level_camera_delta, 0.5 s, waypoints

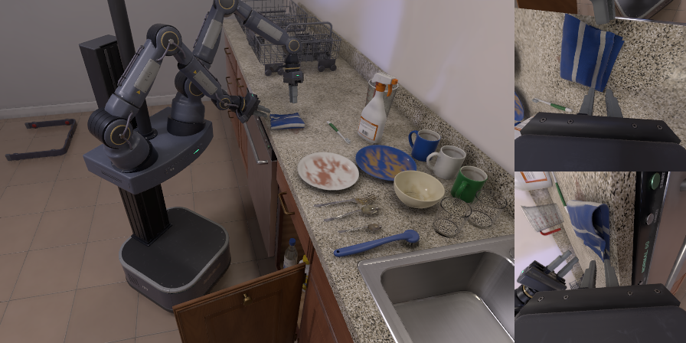R 40 731 1321, 80 47 38, -51 86 0, 14. L 161 700 1376, 7 94 -35, -28 35 89, 20. Camera 1555, 0 62 78, 100 0 0

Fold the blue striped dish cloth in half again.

R500500500 L500491500500500500500
